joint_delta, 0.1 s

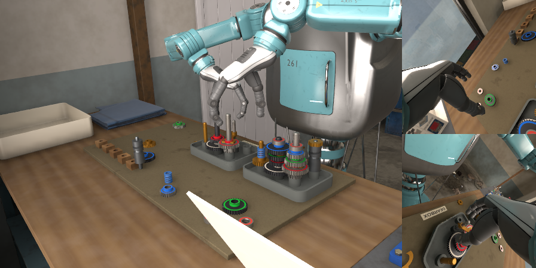R joints 80 40 -75 109 104 -69 -48, 399 -69 936, 2 4 -100, -37 93 3, 59, tips 15 10 125, 24 84 126, 6 84 126. L joints 103 43 -87 104 69 -67 45, 567 151 1013, -1 0 -100, -94 34 1, 79, tips 15 1 124, 24 -94 125, 6 -94 125. Torso joints 272. Base. Camera 1048 652 1227, -57 -75 -34, -78 62 -6

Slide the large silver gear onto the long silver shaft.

R497619505566512531528501t500499500i500501500m500501500 L501500501500501499500500t500500500i500500501m500500500 T499 B500500500
